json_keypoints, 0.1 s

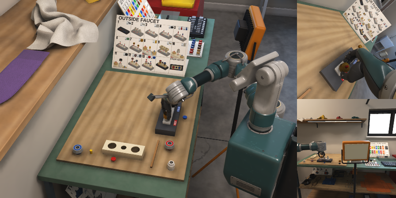R 496 -198 89, -1 -2 -100, 67 -75 1, 34, tips 15 21 124, 25 70 125, 5 70 125, -10 43 56, -22 42 51. Base. Camera -121 940 1152, 42 -67 -60, -85 -53 0
{"arm": {"points": [497.6, -196.3, 208.9, 478.4, -178.1, 88.8, 514.3, -218.4, 89.1], "thumb": [15.1, 21.1, 124.3], "index": [24.5, 70.2, 124.7], "middle": [5.4, 69.8, 125.2], "ring": [-9.9, 42.8, 55.7], "little": [-21.9, 41.9, 51.1]}, "base": [0.0, 0.0, 0.000]}

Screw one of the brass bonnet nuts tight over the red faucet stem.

{"arm": {"points": [496.4, -197.0, 209.6, 470.7, -187.1, 89.6, 520.7, -210.4, 89.7], "thumb": [15.5, 20.3, 124.3], "index": [24.6, 70.5, 124.7], "middle": [5.4, 70.0, 125.1], "ring": [-10.1, 42.9, 56.1], "little": [-21.5, 41.9, 51.3]}, "base": [0.0, -0.1, 0.000]}
